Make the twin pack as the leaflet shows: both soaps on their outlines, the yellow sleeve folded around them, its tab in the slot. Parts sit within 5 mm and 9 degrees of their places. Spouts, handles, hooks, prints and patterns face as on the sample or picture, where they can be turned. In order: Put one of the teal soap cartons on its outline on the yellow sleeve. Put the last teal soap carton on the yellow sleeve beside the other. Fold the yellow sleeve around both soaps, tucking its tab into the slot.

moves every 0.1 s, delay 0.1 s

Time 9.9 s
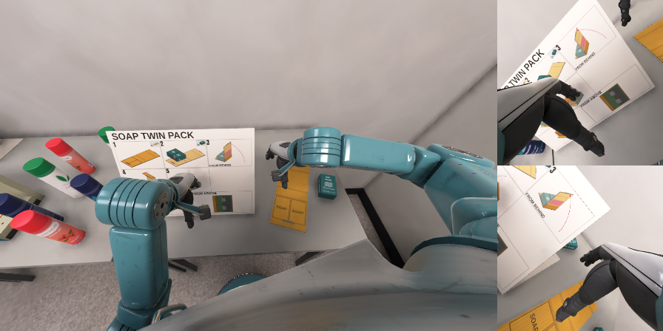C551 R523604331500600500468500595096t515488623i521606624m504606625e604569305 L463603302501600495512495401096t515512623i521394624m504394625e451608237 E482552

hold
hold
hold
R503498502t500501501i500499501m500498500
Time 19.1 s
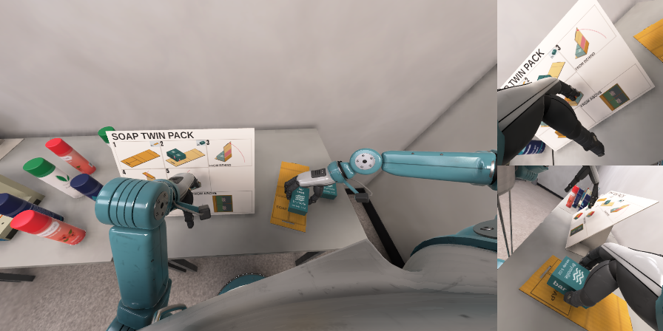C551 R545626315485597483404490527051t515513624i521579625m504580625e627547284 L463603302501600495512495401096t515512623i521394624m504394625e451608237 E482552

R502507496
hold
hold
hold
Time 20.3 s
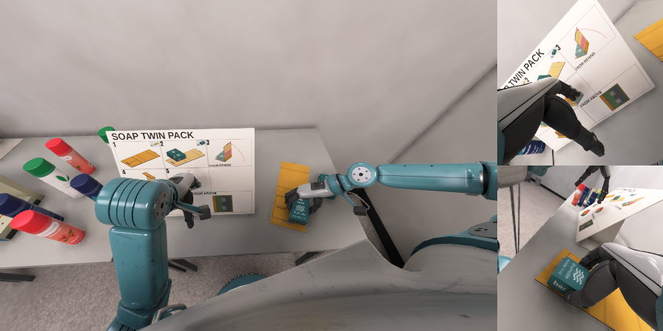C551 R545635312485597483404490526052t515513624i521580625m504580625e626551284 L463603302501600495512495401096t515512623i521394624m504394625e451608237 E482552

Rt500499500i500501500m500501500
Rt500498500i500502500m500502500
R500500500t500498500i500502500m500502500
Rt500495500i500505500m500505500
Ri500504500
Rt500497500
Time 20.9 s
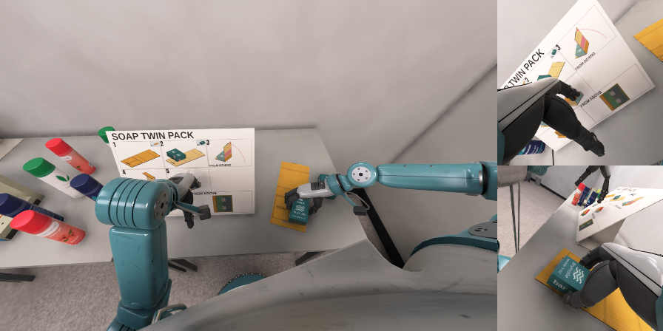C551 R545635312485597483404490526059t516510624i521584625m504583625e626552284 L463603302501600495512495401096t515512623i521394624m504394625e451608237 E482552

hold
hold
hold
R500495500t500496500i500504500m500504500
R500488500
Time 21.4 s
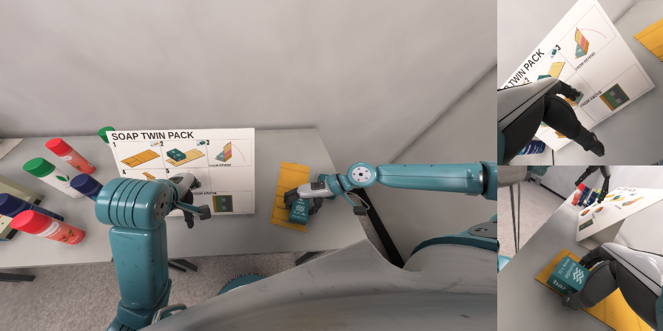C551 R545635312485597483404490526065t516507624i521586625m504586625e626552284 L463603302501600495512495401096t515512623i521394624m504394625e451608237 E482552

R500479501502500498500
R500473502504502496500
R501473505508504493500
R501477508510505490500
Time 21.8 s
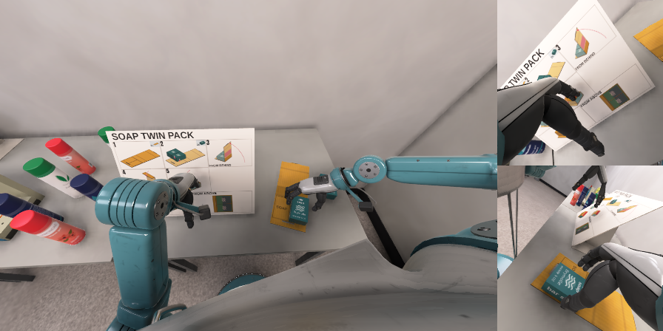C551 R546626313489599487404493527072t515503624i521590625m504590625e628546283 L463603302501600495512495401096t515512623i521394624m504394625e451608237 E482552

R501483508509504491500
R501488506507504494500
R501494503504502497500
hold
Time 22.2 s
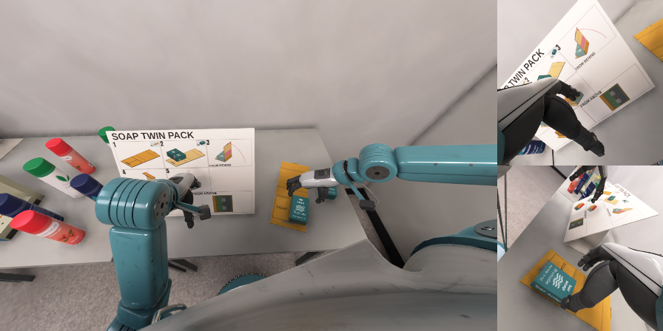C551 R547619316499600500405500532072t515503624i521590625m504590625e629541282 L463603302501600495512495401096t515512623i521394624m504394625e451608237 E482552

hold
hold
B499500497
B498499490
R500500500 B496498480
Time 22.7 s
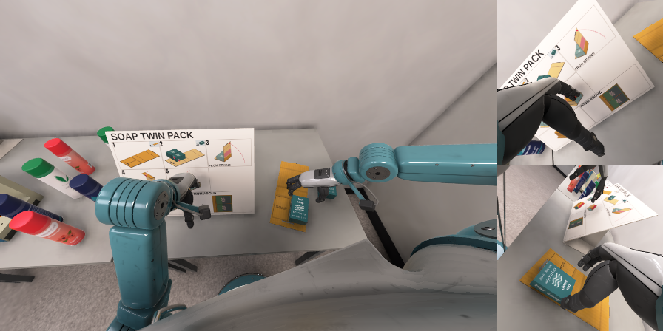C551 R547619316500600500405500532072t515503624i521590625m504590625e629540283 L463603302501600495512495401096t515512623i521394624m504394625e451608237 E482552

B495498470
B493497459
B491497450
B489496442
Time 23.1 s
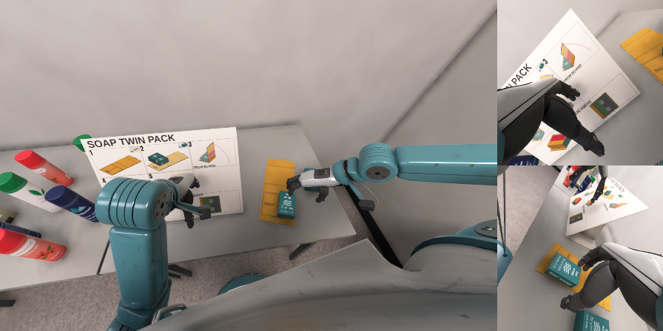C551 R547619316500600500405500532072t515503624i521590625m504590625e627541285 L463603302501600495512495401096t515512623i521394624m504394625e451608236 E482552

B488496436
B488496431
B487496426
B486495423
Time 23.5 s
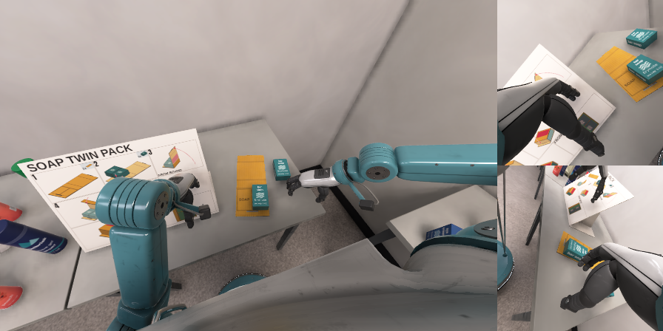C551 R547619316500600500405500532072t515503624i521590625m504590625e626541286 L463603302501600495512495401096t515512623i521394624m504394625e450608236 E482552

B486495422
B486495422
B486495424
B487495427
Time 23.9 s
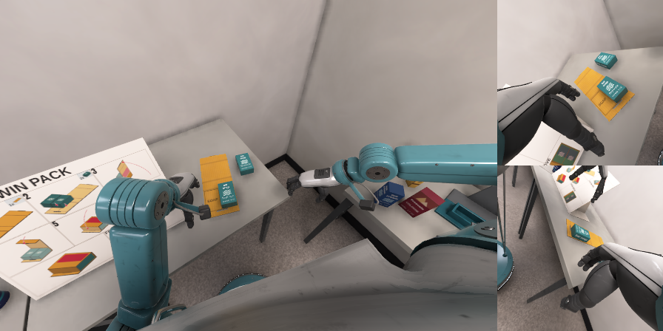C551 R547619316500600500405500532072t515503624i521590625m504590625e626541286 L463603302501600495512495401096t515512623i521394624m504394625e450608236 E482552

B487496431
B488496437
B490497445
B492497453
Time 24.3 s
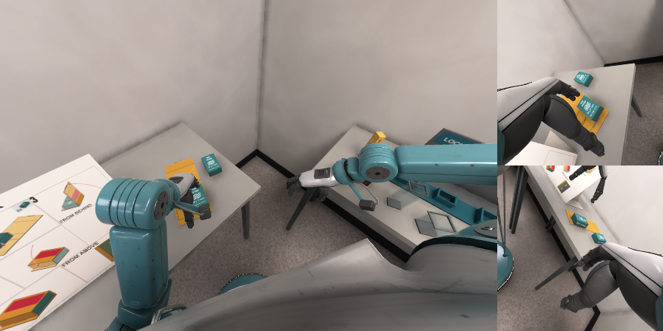C551 R547619316500600500405499532072t515503624i521590625m504590625e627541285 L463603302501600495512495401096t515512623i521394624m504394625e450608236 E482552

B493498462
B495498472
B497499482
B499499492
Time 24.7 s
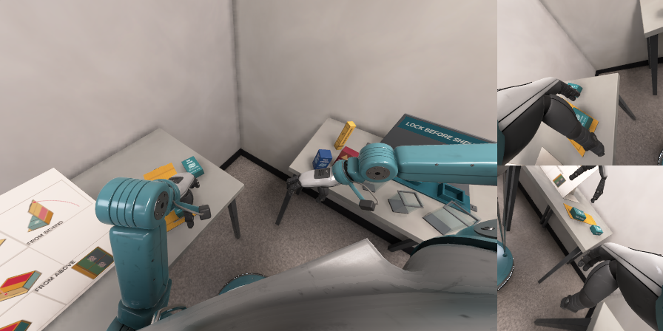C551 R547619317500600500405499532072t515503624i521590625m504590625e628541283 L463603302501600495512495401096t515512623i521394624m504394625e451608237 E482552

hold
hold
hold
hold
E507498
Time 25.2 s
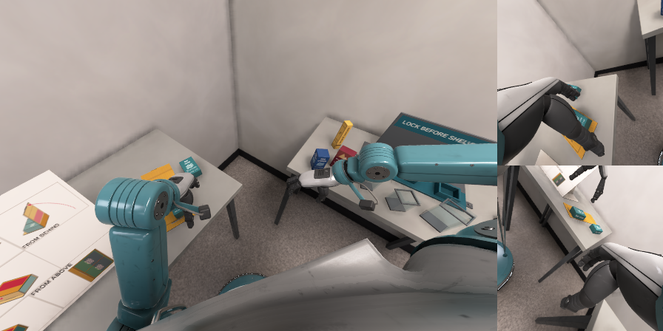C551 R547619316500600500405500532072t515503624i521590625m504590625e629541282 L463603302501600495512495401096t515512623i521394624m504394625e451608237 E482552

E530491
E561482
E589475
E601471
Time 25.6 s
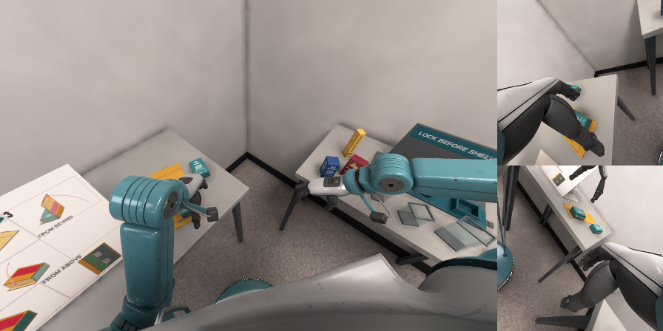C550 R555620311500600500409500542072t515503624i521590625m504590625e633541268 L471604305501600495501495400096t515512623i521394624m504394625e452609242 E488550

E592474
E564481
hold
hold
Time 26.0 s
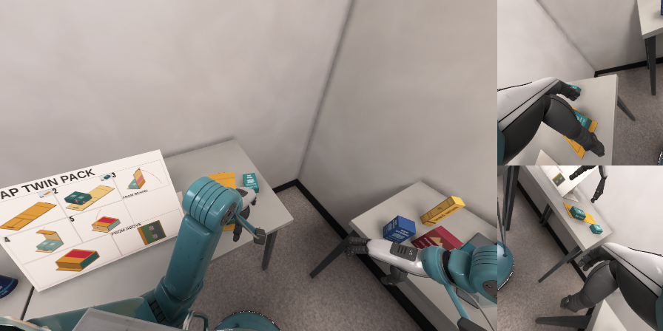C543 R581622283500600500432500574072t515503624i521590625m504590625e636543213 L501606310499600495463495407096t515512623i521394624m504394625e459611259 E511544

hold
hold
hold
hold
L501501505500499500500
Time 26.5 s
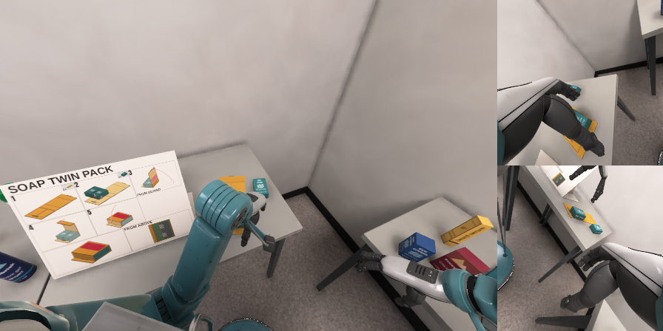C542 R583622279500600500436500577072t515503624i521590625m504590625e635543206 L505606310498600495458495409096t515512623i521394624m504394625e460611261 E514543

L502502512500498500500e496498511
L504504523501495500500e491496523
L505506534501493500500e488493532
L507508543501490500500e487489538
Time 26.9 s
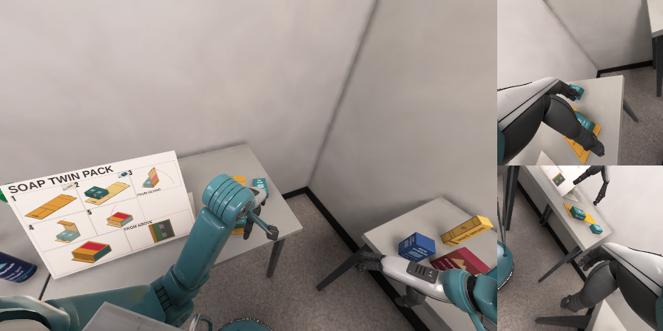C542 R583622279500600500436500577072t515503624i521590625m504590625e635543207 L506607317498600496463495407096t515512623i521394624m504394625e458610266 E514543

L508508550501488499500e487484542
L509509553502487499500e488480543
L509509554502487499500e491477541
L509510553502487500500e494474539
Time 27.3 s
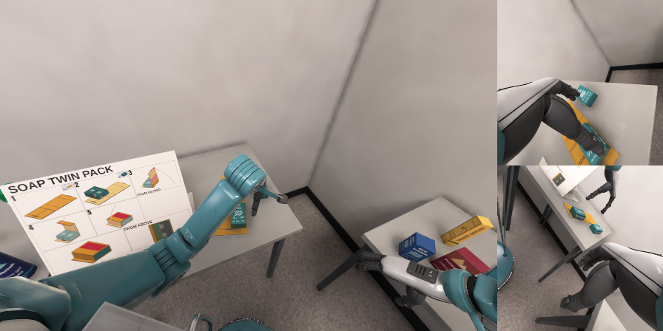C542 R583622279500600500436500577072t515503624i521590625m504590625e635543206 L509611338499600497479497402096t515512623i521394624m504394625e453604283 E514543

L508511553502487499500e499473536
L508516552502487499500e508477525
L508521548502487499500e517482515
L507527536502489500500
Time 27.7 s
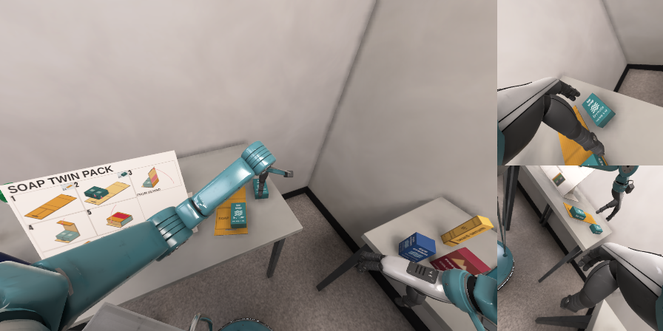C542 R583622279500600500436500577072t515503624i521590625m504590625e635543206 L513617360500600498498498400096t515512623i521394624m504394625e454593297 E514543

L505530524502491500500
L503525512502494500500
L501516504501497500500
L501509500
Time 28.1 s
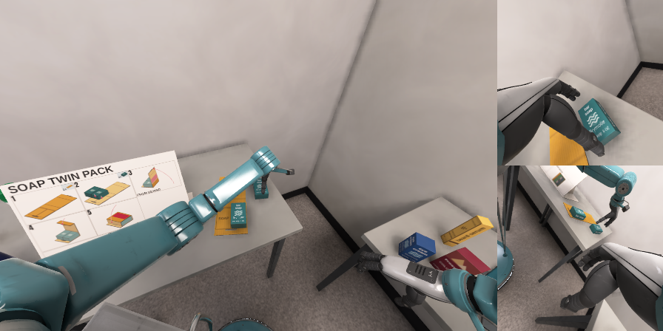C542 R583622279500600500436500577072t515503624i521590625m504590625e635543206 L514627369500600500510500400096t515512623i521394624m504394625e460590298 E514543

L501503500
hold
hold
L500505500
L500511499t500498501i500502501m500503500
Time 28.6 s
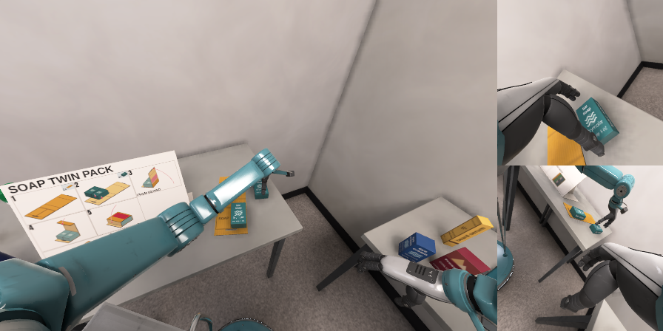C542 R583622279500600500436500577072t515503624i521590625m504590625e635543207 L514629369500600500510500400096t515512623i521394624m504394625e461590298 E514543

L500519499t500496501i500505501m500505500
L500522500t500496501m500505500
L500520500t500494501i500506500m500505500
L500514500t500494500i500505500m500505500
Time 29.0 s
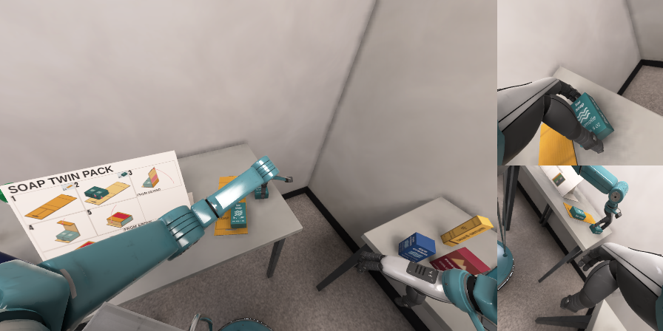C542 R583622279500600500436500577072t515503624i521590625m504590625e635543206 L514636369500600500510500400094t515508624i521400625m504399625e461592297 E514543

L500508500t500495500i500505500m500505500
Lt500501500i500500501m500505500
Li500499500m500505500
Lt500494501i500504500m500501500
Lt500486501i500508500
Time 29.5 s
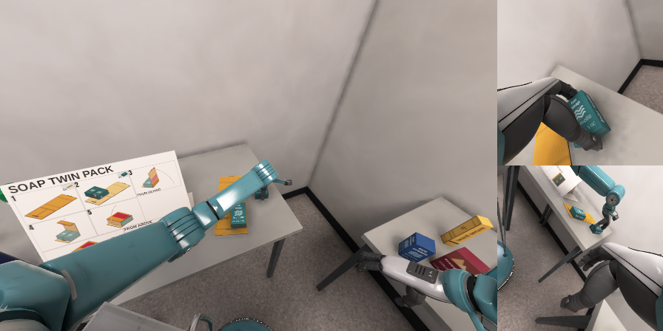C542 R583622279500600500436500577072t515503624i521590625m504590625e635543207 L514639369500600500510500400089t515507624i521402626m504404625e461592296 E514543

Lt500481501i500510501m500502500
Lt500484501m500505500
Li500510501
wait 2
L500496500
L500489499
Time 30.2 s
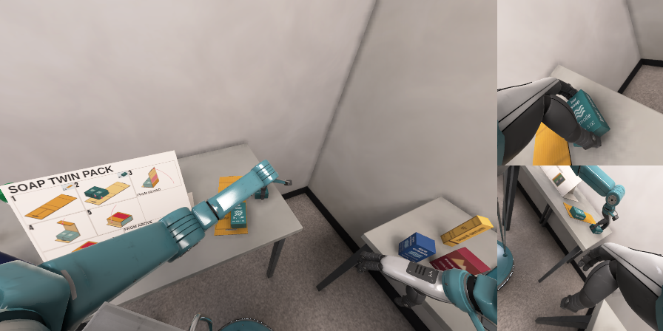C542 R583622279500600500436500577072t515503624i521590625m504590625e635543207 L514639369500600500510500400084t515502624i521404625m504403625e461592296 E514543

L498478498
L494470495
L485469487
L475473478500501500500e470511496
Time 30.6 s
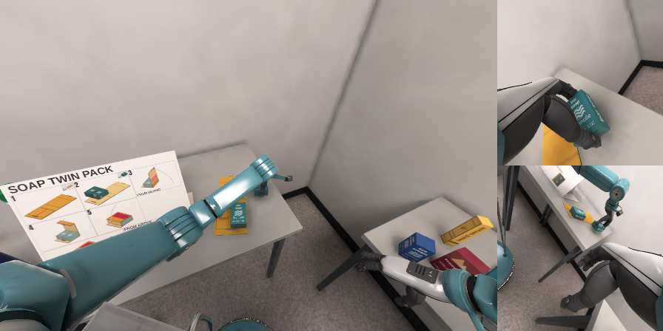C542 R583622279500600500436500577072t515503624i521590625m504590625e635543206 L513631368500600500510500400084t515502624i521404625m504403625e459592296 E514543

L467482471e461515491
L463491467500501500500e457514488
L461497465499501500500e456514483
L460500465499501500500e457513480
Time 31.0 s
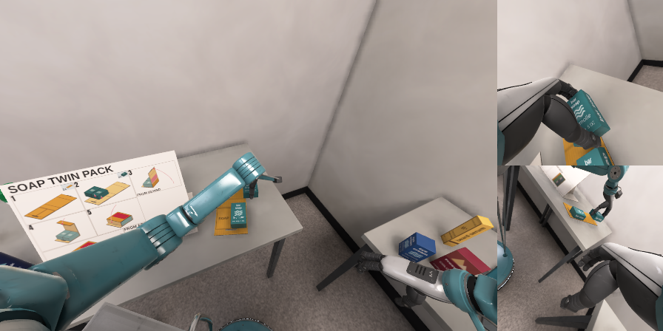C542 R583622279500600500436500577072t515503624i521590625m504590625e635543206 L501623357500600501508501400084t515502624i521404625m504403625e445598293 E514543

L461501465e459511477
L462503466499501500500t501486501i499511501
L467506471
L473509476
